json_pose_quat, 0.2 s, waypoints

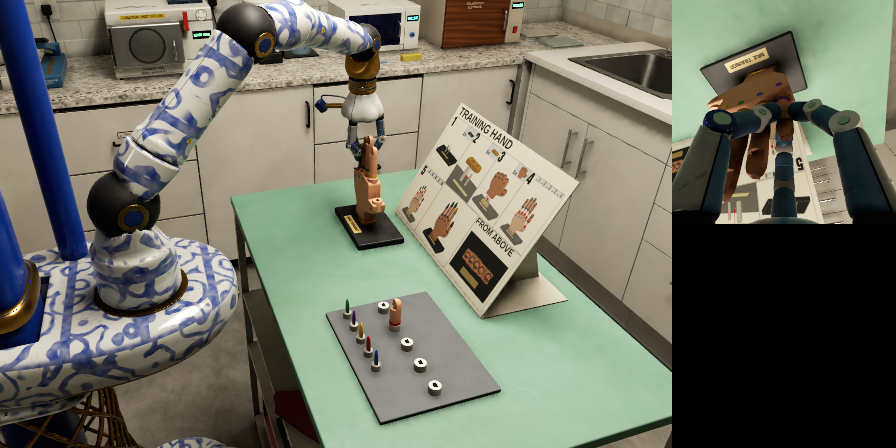R 561 254 167, 3 2 -100, 77 64 4, 9, tips 0 -12 145, 11 6 145, -11 7 145. Base. Camera 133 -892 715, 26 82 -52, 95 -30 1
{"arm": {"position": [0.561, 0.254, 0.167], "rotation": [0.009, 0.424, 0.906, 0.016], "gripper": 0.009, "thumb": [0.000, -0.012, 0.145], "index": [0.011, 0.006, 0.145], "middle": [-0.011, 0.007, 0.145]}, "base": [0.000, 0.000, 0.000]}

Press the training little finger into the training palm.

{"arm": {"position": [0.561, 0.254, 0.161], "rotation": [0.006, 0.424, 0.906, 0.014], "gripper": 0.007, "thumb": [0.000, 0.006, 0.135], "index": [-0.012, -0.007, 0.129], "middle": [0.013, -0.007, 0.129]}}
